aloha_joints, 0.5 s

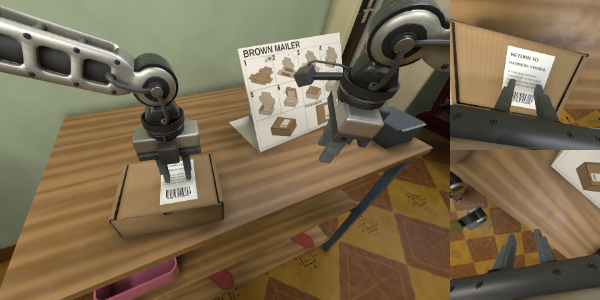R joints 112 53 -99 118 -83 87 -11, 407 -199 160, 16 0 -99, 96 -25 15, 32. L joints 120 27 -124 110 -69 65 81, 400 103 91, 0 0 -100, 19 -98 0, 34. Torso joints 332. Base. Head 0 42. Camera 123 0 412, 74 0 -67, 0 -100 0
[2.099, 0.477, -2.156, 1.913, -1.204, 1.140, 1.407, 0.31, 1.949, 0.931, -1.734, 2.060, -1.445, 1.522, -0.199, 0.29, 0.332, 0.000, 0.000, 0.000, -0.002, 0.734]

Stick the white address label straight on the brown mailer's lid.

[2.084, 0.468, -2.173, 1.956, -1.239, 1.101, 1.459, 0.31, 1.939, 1.012, -1.758, 1.820, -1.354, 1.638, -0.425, 0.51, 0.332, 0.000, 0.000, 0.000, -0.002, 0.734]
